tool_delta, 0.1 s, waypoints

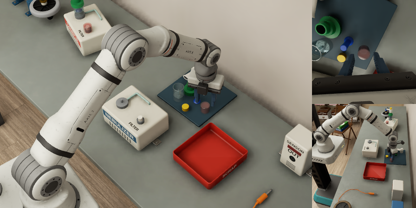R 97 1348 1169, 0 100 0, 94 0 -35, 45. Base. Camera 2229, -4 76 65, 100 5 0

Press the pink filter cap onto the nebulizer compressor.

R500499500500500500500 B499500500
